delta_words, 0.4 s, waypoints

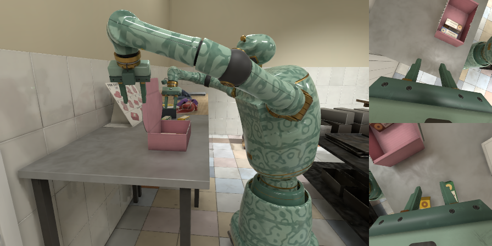R -86 210 1214, -9 95 -30, -95 1 32, 47. L -157 84 644, -3 88 47, 100 -1 8, 46. Base. Camera 1131, 0 25 97, 100 0 0

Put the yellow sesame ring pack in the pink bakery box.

R left 15 down 4 away 18 tipaway 1 ccw 5 L right 0 B500500500
